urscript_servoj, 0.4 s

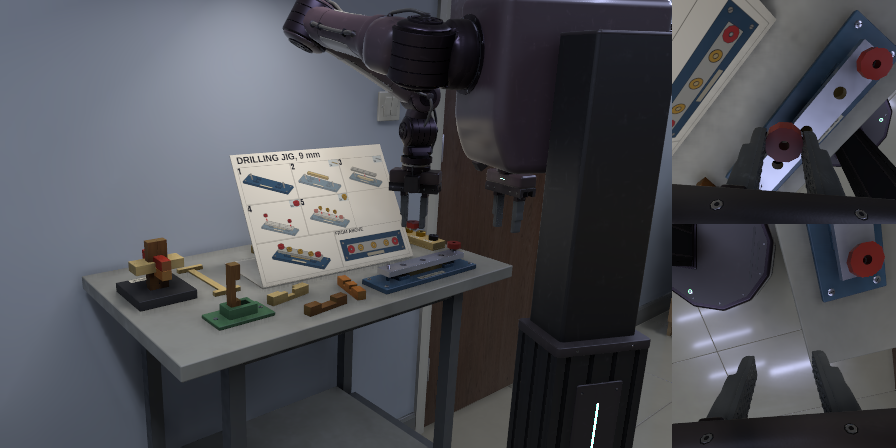R joints 104 29 -124 127 -61 -5 -101, 328 -105 969, 0 0 -100, 97 24 0, 47. L joints 104 27 -122 116 -61 0 142, 384 99 968, 0 0 -100, -55 -83 0, 29. Torso joints 835. Base. Camera -883 602 1322, 94 -24 -26, -24 -97 2
servoj([1.8235, 0.5020, -2.1570, 2.2129, -1.0669, -0.0857, -1.7614]) # right
rq_move(146) # right
servoj([1.8112, 0.4754, -2.1379, 2.0251, -1.0677, 0.0009, 2.4714]) # left
rq_move(187) # left
set_torso([0.835])
set_base([0.000, 0.000, 0.0000])

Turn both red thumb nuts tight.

servoj([1.8233, 0.5029, -2.1573, 2.2124, -1.0664, -0.0854, -1.7627]) # right
servoj([1.8108, 0.4742, -2.1377, 2.0237, -1.0681, 0.0018, 2.4713]) # left
rq_move(255) # left
set_base([0.013, -0.048, 0.2254])
